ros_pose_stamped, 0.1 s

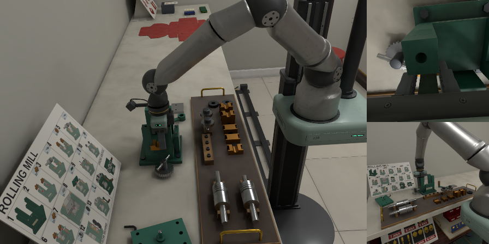R 150 -539 87, 1 0 -100, -100 1 -1, 33. Base. Camera 973 -439 718, -83 -3 -56, 1 100 -7
pose: {position: {x: 0.1496, y: -0.5393, z: 0.0868}, orientation: {x: -0.705, y: 0.709, z: -0.001, w: 0.002}}
gripper: {position: 0.0331}
base: {forward: 0.0000, left: 0.0000, turn_left: 0.000}

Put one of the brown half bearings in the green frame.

pose: {position: {x: 0.1496, y: -0.5394, z: 0.0838}, orientation: {x: -0.705, y: 0.709, z: -0.002, w: 0.002}}
gripper: {position: 0.0228}
base: {forward: -0.0002, left: 0.0000, turn_left: 0.000}
